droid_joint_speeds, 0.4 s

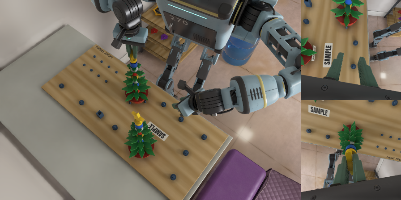R joints 150 26 -102 102 -60 87 56, 443 -86 322, 0 0 -100, 28 -96 0, 9. L joints 135 46 -113 101 134 -62 110, 479 141 204, -18 -54 -82, -94 34 -1, 32. Torso joints 409. Base. Camera 924 277 1007, -43 -26 -86, -51 86 -1

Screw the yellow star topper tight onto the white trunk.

[-0.11, 0.02, 0.14, 0.00, -0.08, 0.10, -0.80, 0.48, 0.00, 0.00, 0.00, 0.00, 0.00, 0.00, 0.00, 0.71, 0.001, 0.000, 0.000, 0.000]
